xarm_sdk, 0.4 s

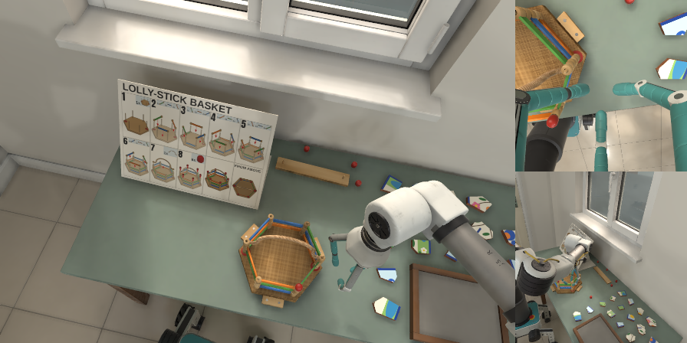R 382 -241 149, -8 0 -100, -50 -87 4, 34, tips 0 -23 200, 20 12 199, -20 12 199. Base. Camera 115 -76 972, 46 12 -88, 36 -93 6
arm.set_servo_cartesian([381.9, -241.4, 149.2, 177.5, 4.1, -30.2])
arm.set_gripper_position(165)
arm.move_thumb(0.0, -23.3, 199.7)
arm.move_index(20.3, 11.8, 199.4)
arm.move_middle(-20.3, 11.8, 199.5)
base.move(0.0, 0.0, 0.0)

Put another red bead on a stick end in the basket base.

arm.set_servo_cartesian([488.5, -285.5, 132.2, 177.0, 5.2, -30.2])
arm.set_gripper_position(166)
arm.move_thumb(0.0, -23.4, 199.7)
arm.move_index(20.1, 11.6, 199.6)
arm.move_middle(-20.2, 11.6, 199.7)
